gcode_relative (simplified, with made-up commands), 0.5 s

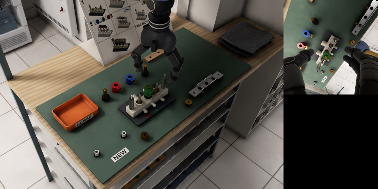R 721 -55 148, -2 -5 -100, -93 -37 3, 92, tips 0 -63 177, 15 52 178, -15 52 178. Base. Camera 297 534 785, 44 -54 -72, -75 -66 4

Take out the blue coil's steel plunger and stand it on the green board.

G91 G1 X-3.7 Y2.1 Z-17.1 A-0.1 B-0.1 C1.4 S53.1
M100 (thumb) 0.0 14.8 -6.0
M100 (index) 0.0 -18.7 -17.2
M100 (middle) 0.0 -18.7 -17.2
